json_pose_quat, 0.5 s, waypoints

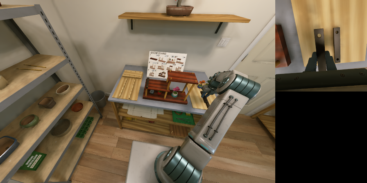R 624 -350 93, 7 -3 -100, -4 -100 3, 21. Base. Camera 3 161 722, 68 10 -73, 15 -99 0
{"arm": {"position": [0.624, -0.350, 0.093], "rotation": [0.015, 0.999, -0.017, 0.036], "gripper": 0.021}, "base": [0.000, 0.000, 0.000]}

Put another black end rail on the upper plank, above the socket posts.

{"arm": {"position": [0.634, -0.275, 0.267], "rotation": [0.059, 0.998, -0.027, 0.028], "gripper": 0.000}}
